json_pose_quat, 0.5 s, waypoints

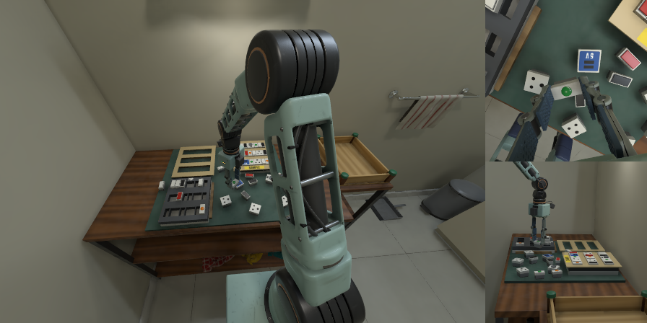R 473 135 128, -1 -1 -100, 75 -66 0, 43. Base. Camera 2 129 709, 71 -5 -70, -8 -100 0
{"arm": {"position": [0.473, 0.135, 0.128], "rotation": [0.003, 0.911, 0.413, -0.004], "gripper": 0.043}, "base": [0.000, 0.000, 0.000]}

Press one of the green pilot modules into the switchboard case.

{"arm": {"position": [0.509, 0.266, 0.127], "rotation": [-0.001, 0.766, 0.643, 0.000], "gripper": 0.033}}
